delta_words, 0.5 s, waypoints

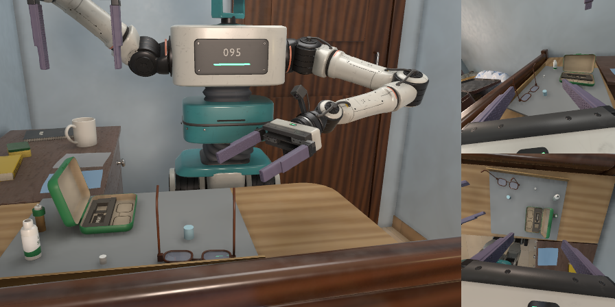R -294 60 799, 0 100 0, -99 0 -13, 128. L 25 256 754, -77 26 -59, -61 0 79, 128. Base. Camera 401, 0 29 96, 100 0 0

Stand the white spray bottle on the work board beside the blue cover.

R left 11 down 43 near 35 cw 13 close 40 L left 47 down 34 away 13 tipaway 0 close 40 B500500500
